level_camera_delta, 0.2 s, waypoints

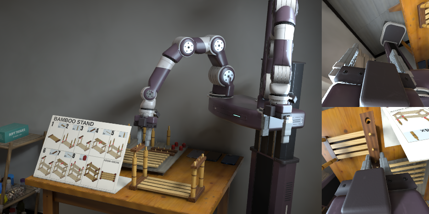R -56 507 1718, -6 98 -17, -93 0 37, 27. L 432 363 1394, 0 100 -1, -45 1 89, 94. Base. Camera 695, 1 19 98, 100 -5 0

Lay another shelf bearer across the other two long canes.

R500508500500500500473 L500500500500500500500 B500500500
